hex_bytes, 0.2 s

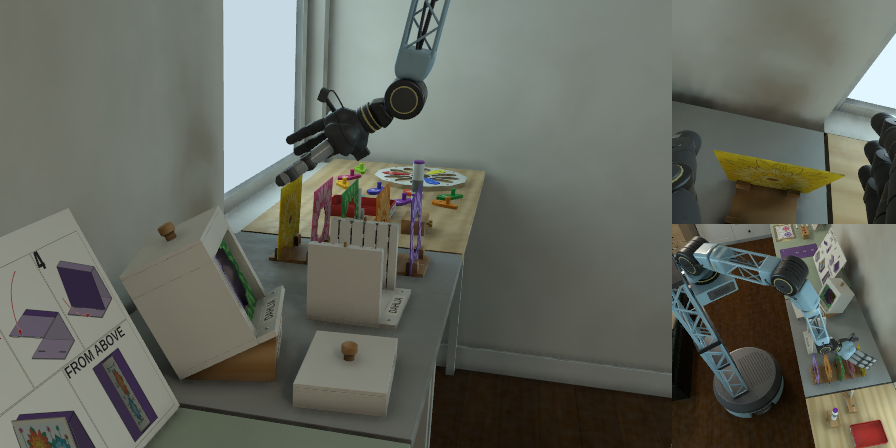R -77 329 1616, -81 56 19, 14 -14 98, 152, tips 0 -95 175, 30 93 177, 0 93 177, -30 93 177. Camera 533, 1 27 96, 100 -4 0

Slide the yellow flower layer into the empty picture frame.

7897EA8827F08207EF000800800800800800800800800800800800800
